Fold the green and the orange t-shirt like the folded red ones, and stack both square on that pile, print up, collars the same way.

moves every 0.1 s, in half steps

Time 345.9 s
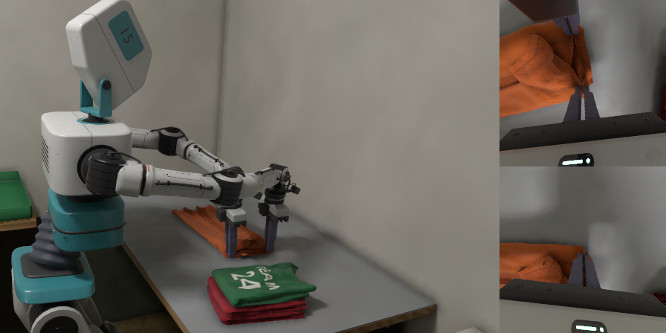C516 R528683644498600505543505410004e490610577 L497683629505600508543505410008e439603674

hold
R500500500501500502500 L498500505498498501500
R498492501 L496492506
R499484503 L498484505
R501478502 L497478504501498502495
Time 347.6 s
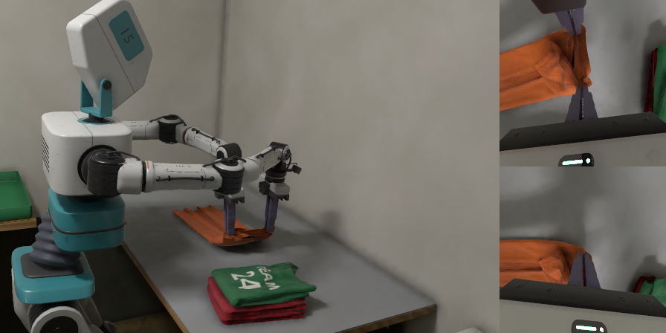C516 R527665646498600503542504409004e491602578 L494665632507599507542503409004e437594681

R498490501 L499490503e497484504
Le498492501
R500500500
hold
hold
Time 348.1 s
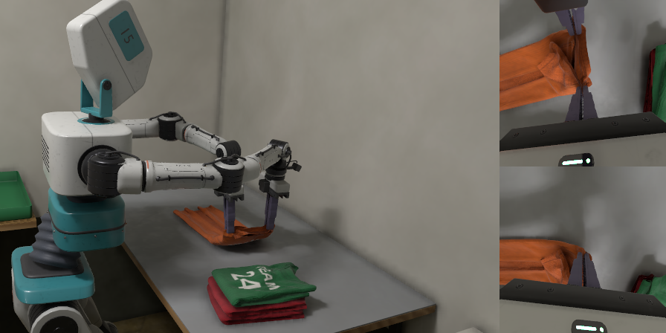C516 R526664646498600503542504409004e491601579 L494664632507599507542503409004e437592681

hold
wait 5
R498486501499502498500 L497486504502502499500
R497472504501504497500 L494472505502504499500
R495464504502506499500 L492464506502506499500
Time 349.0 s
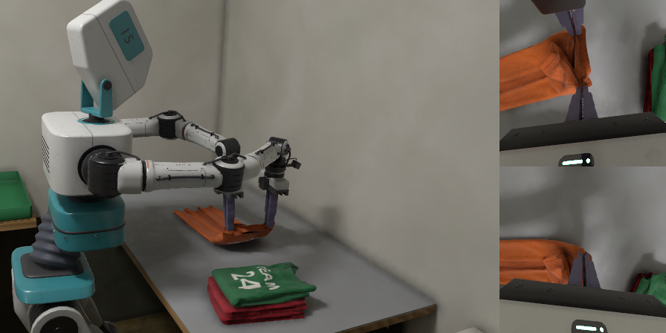C516 R526662646499600503541504409004e491600578 L494662632508599508541504409004e437590682

R495466504502506499500 L492466506502506499500
R495466504502506499500 L495466507502506499500
R495464503501506497500e502478499 L493464508502506499500
R495464503501506497500e501476497 L493464508502506499500
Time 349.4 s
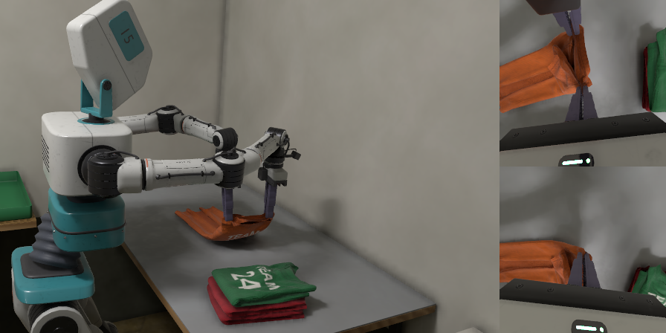C516 R525653647500600505536504407004e491596578 L492653634510599508537504407004e435587684

R496464502502506499500e500480496 L493464508502506499500
R496464500502506499500e502480499 L493464508502506499500
R496464500502508499500 L494464510502508499500
R496464500502510499500 L494464510504510498500
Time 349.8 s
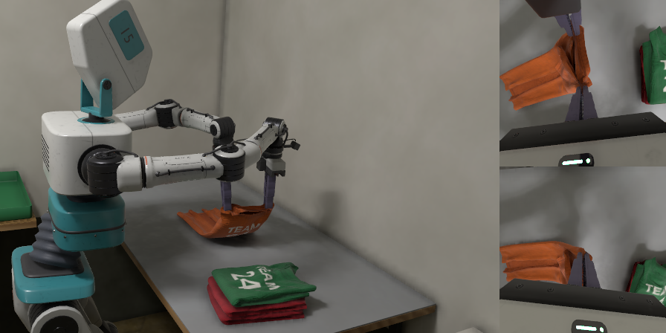C516 R524645647501600506531505405004e491591576 L491645636511599509532505405004e434582686

R497466499504512500500 L494466512506512499500
R496466497507512501500 L495464513507512501500
R496466495508514503500 L493466512508514503500
R496466495508516503500 L493466514510516502500
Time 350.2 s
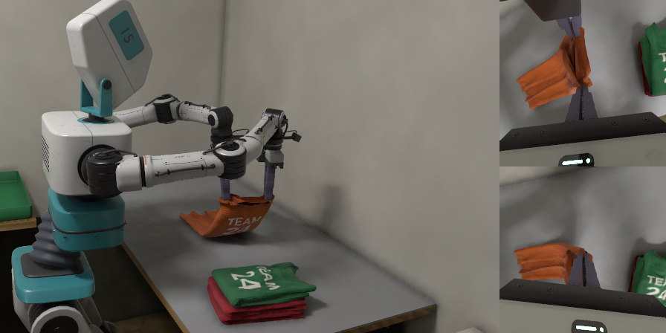C516 R523637647502599511522510403004e492589573 L489637638512598513523510403004e433578687

R496468495508518503500 L493468514509516500500
R497468493510518502500 L494468516509516500500
R497468493510516502500 L494468516510516502500
R497466493508516503500 L493468514510518502500
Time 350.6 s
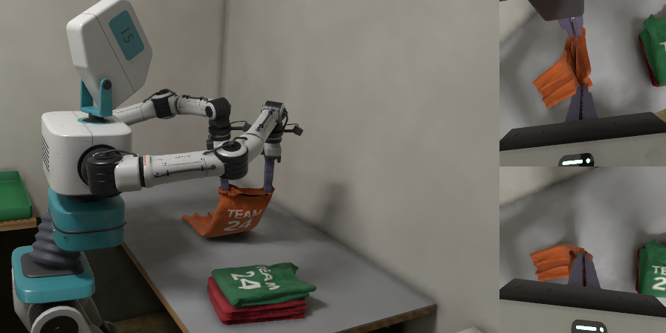C516 R522630645502598517510517402004e493587568 L488630642513598518511516402004e431574687

R497466493508518503500 L493466514512518501500
R496466491510518502500 L493466514511516499500
R497466490511516504500 L495466513509516500500e488472499
R498466492511516504500e501486475 L495466513510516502500e485464496
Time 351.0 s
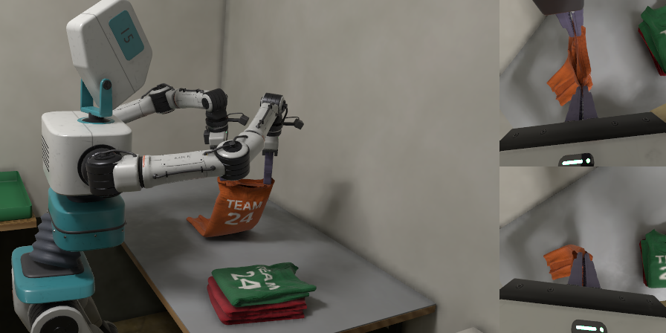C516 R522623644503597524497524403004e494586563 L487623645516596523498524403004e429569687

R497464493510518502500 L497464512512516501500e482458491
R495462494511516499500 L499462512513516498500e483464493
R497462493513514498500 L499460512512516497500e485470496
R497460495514514498500 L500460513513514494500e481466498
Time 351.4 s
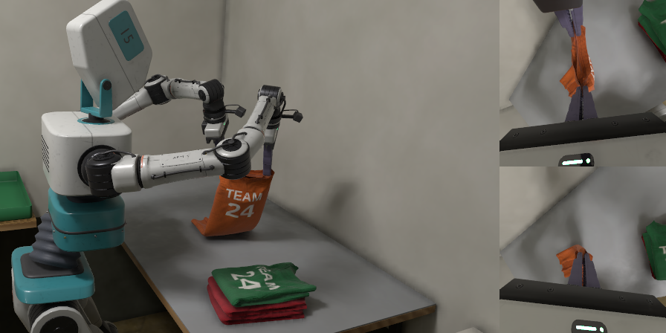C516 R521615642506595532485532406004e494583557 L486615647520594529487532406004e426561685

R497460493514516498500 L500460513513514494500e477460493
R497460493514516498500 L501460511513514494500e480466494
R497460493515514499500 L501460511513514494500e483474497
R497460493513514500500 L503460512513514494500e486478498
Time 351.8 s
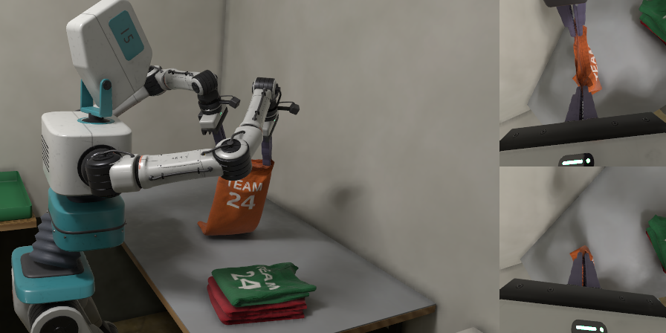C516 R520606640512591541475543413004e494582550 L486606650527589535479541411004e421554685

R497460493513514498500 L503460512513514496500e485480496
R495458494514514498500 L503458510513514496500
R497458493514514498500 L503458510513514494500
R497458493513514498500 L504458509513514494500
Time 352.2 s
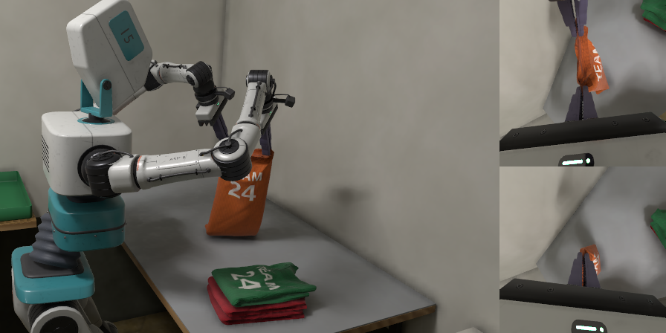C516 R519597639518586548467552421004e494580545 L487597652535585540472551418004e418550684

R497458495513514498500 L504458509513514494500
R498458496514514498500 L504458509513512494500
R497458495513514496500 L504458509513512494500
R499458494513512494500 L505456506512512492500
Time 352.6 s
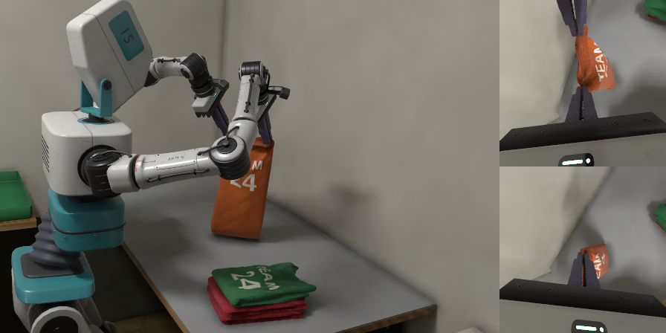C516 R518588638525580554460560430004e493579541 L488588654542579544466559427004e415546684

R500456496513510494500 L505456506511510490500
R499454498512508492500 L505456506510508489500
R499456498512508492500 L505456506510508489500
R500456496512510492500e492482488 L505456506511508490500e479482499
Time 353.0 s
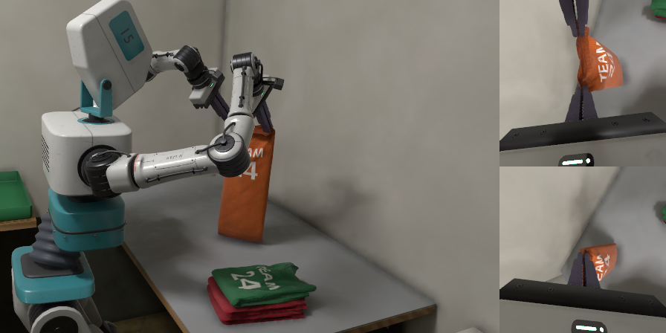C516 R518578637533573559459568439004e492576539 L489578656552572547467567434004e412543685

R500456496510510493500 L504456505511508490500e479482497
R500456496510508493500 L504456505508508489500e482486500
R499458498512508492500 L507456505508508489500e485488501
R501458497512508492500 L507458505509506491500
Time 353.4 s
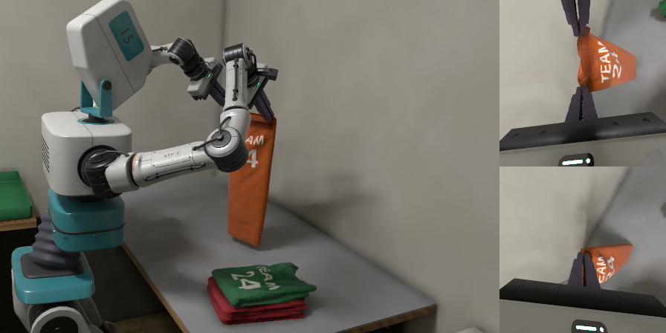C516 R518568636541567562459575447004e491573537 L490568657559565548468574441004e408540684

R501458497509508491500 L504458505509506491500
R501458497510508493500 L504458505509508491500
R500460500510506493500 L504458505509508491500
R501460497508506494500 L505460502509506491500
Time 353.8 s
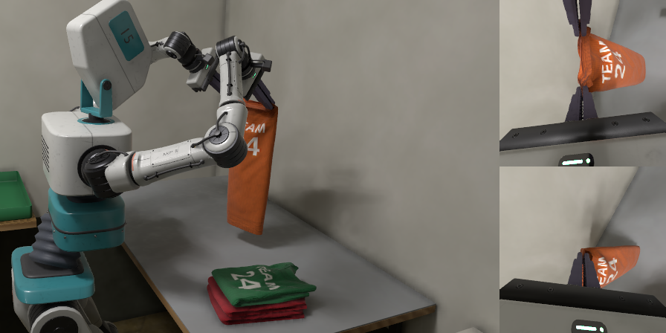C516 R518559636548559565461580455004e490570537 L491559658566558549470579447004e405538685

R501462497508508494500 L505462502506506490500
R499462498508508494500 L505464502507506492500
R500466500508506494500 L504466503507506492500
R502480499 L503478501
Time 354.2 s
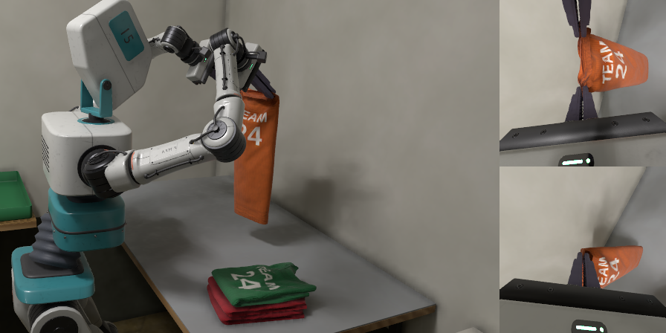C516 R518551635554554565462584462004e489567538 L493551658571551549472584453004e403537685

hold
R500498500502500499500
hold
L500500500
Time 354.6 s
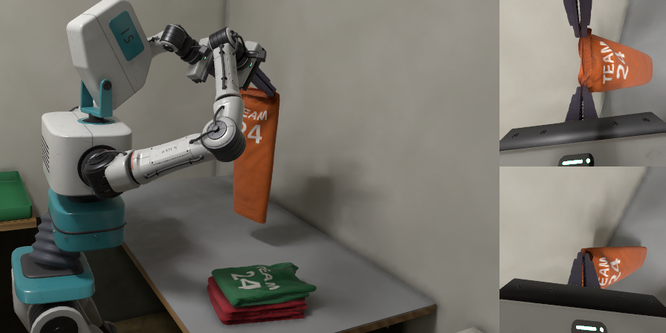C516 R518550635554553566463585463004e489567538 L493550658572550548473584453004e403537685

hold
hold
hold
hold
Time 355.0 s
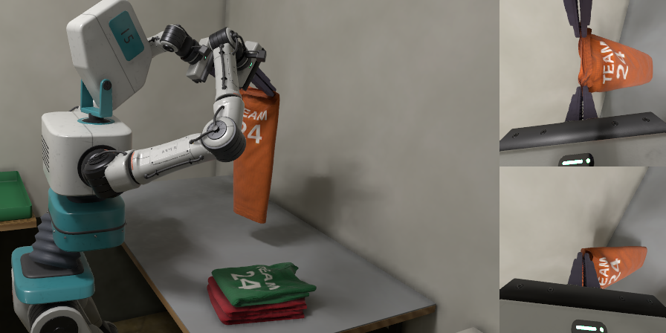C516 R518550635554553566463585463004e489567538 L493550658572550548473584453004e403537685

hold
hold
hold
hold
